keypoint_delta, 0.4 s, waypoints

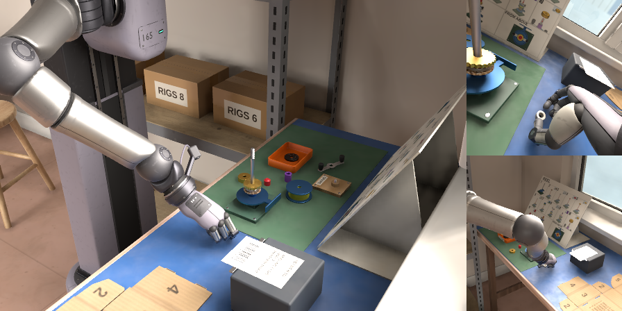R -29 650 801, 26 93 27, 72 0 -69, 12, tips 14 22 91, 14 57 91, 5 36 62, -8 34 56. Base. Camera 652, -1 51 86, 100 1 0

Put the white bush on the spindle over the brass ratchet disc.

R500503500506501495495501506t500504500i500493500m500500499r500500500
